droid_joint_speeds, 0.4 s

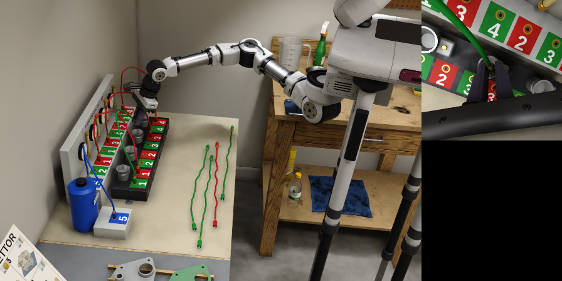R joints 35 102 -100 81 97 -63 -7, 904 82 141, 32 15 -93, 77 -62 16, 12. Torso joints 658. Base. Camera 166 1473 1087, 25 -80 -55, -94 -33 5

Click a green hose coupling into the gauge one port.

[0.14, -0.08, 0.34, 0.14, 0.20, 0.24, -0.14, 1.00, -0.001, 0.000, 0.000, 0.000]
